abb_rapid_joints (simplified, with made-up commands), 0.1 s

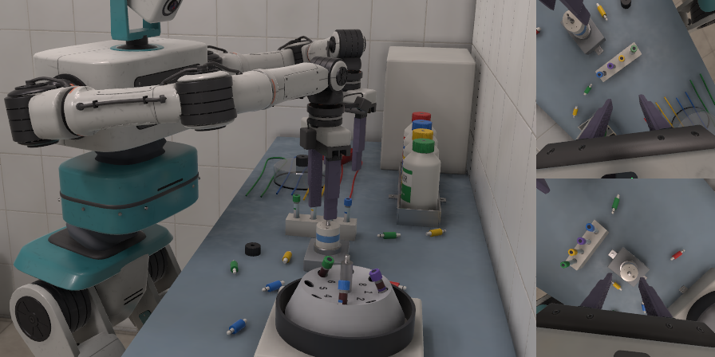R joints 99 -8 -91 74 -81 90 -148, 415 116 115, 0 0 -100, 76 -65 0, 62. L joints 89 75 -73 122 -81 104 129, 360 333 142, 0 0 -100, -99 15 0, 62. Torso joints 298. Base. Camera 960 -1063 589, -47 83 -31, 87 49 1
T_ROB_R: MoveAbsJ [99.1,-7.9,-91.4,73.6,-80.6,89.8,-148.3], v10, fine, tool0;
T_ROB_R: g_MoveTo 61.9;
T_ROB_L: MoveAbsJ [89.5,74.9,-73.5,121.6,-81.5,103.6,129.0], v10, fine, tool0;
T_ROB_L: g_MoveTo 61.9;
Set_torso [298.2];
Set_base [0.0,0.0,0.0];

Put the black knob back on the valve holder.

T_ROB_R: MoveAbsJ [101.1,-4.5,-91.3,85.3,-78.8,88.5,-141.4], v500, fine, tool0;
T_ROB_L: MoveAbsJ [89.6,74.8,-73.3,121.6,-81.3,103.8,129.0], v10, fine, tool0;
Set_torso [296.7];
Set_base [-0.1,0.0,0.0];
